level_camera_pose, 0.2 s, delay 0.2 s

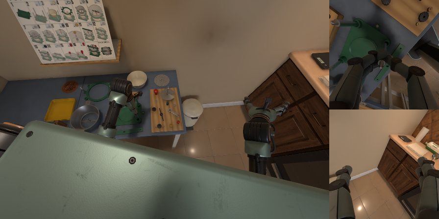R 464 501 293, 62 33 71, 78 -39 -49, 126, tips 0 -75 146, 12 74 147, -12 74 147. L -185 671 337, 0 100 2, 57 2 -82, 0, tips 0 9 144, 12 -2 144, -12 -12 147. Base. Head 13 63. Camera 833, 0 89 45, 100 0 0
R616625323562533571578461451126t500500500i500500500m500500500 L454668334500600502557502418000t500500500i500500500m500500500 B500500500 E500500

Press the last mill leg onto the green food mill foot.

R616625324 L455670331500600500557501418000t500493497i500500501m500513495
